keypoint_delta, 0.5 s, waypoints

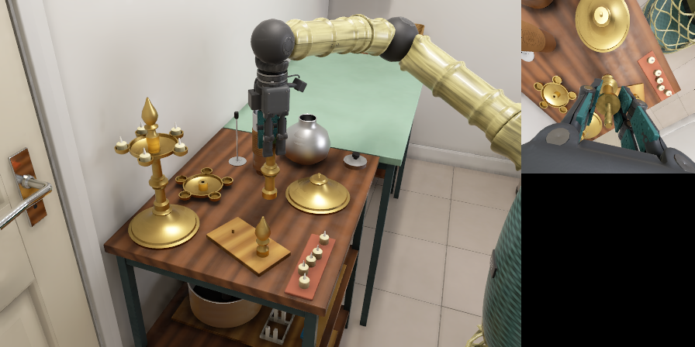R 26 512 938, 0 100 0, 27 0 -96, 30. Camera 727, 0 53 85, 100 0 0

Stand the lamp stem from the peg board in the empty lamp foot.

R595483577499501488504500513
